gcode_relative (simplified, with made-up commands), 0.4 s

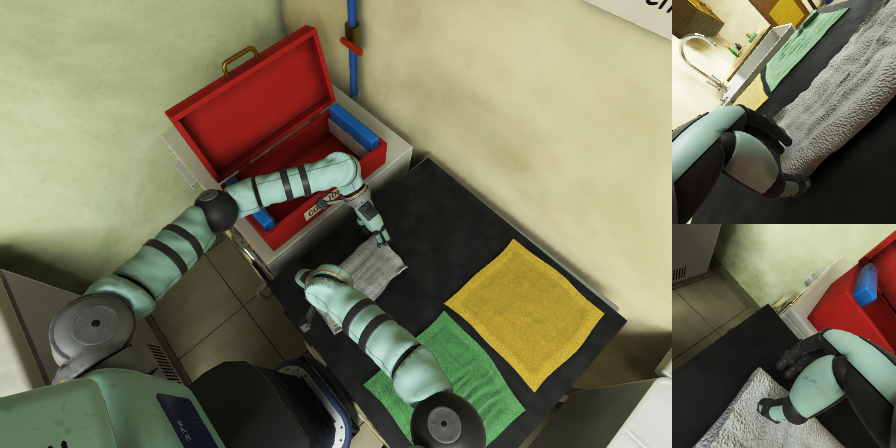R 377 146 886, 0 -15 -99, -2 99 -15, 36, tips 13 15 104, 18 64 105, 3 63 105. L 583 151 885, 0 -15 -99, -2 99 -15, 36, tips 13 -15 105, 18 -64 105, 3 -64 105. Base. Camera 322 -85 1693, 24 37 -90, 75 -66 -7

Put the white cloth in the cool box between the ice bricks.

T1 G91 G1 X-0.2 Y0.1 Z-16.1 A-0.3 B-0.2 C-0.1 S35.7
T2 G91 G1 X0.1 Y-0.3 Z-16.7 A-0.8 B0.1 C-0.1 S36.2
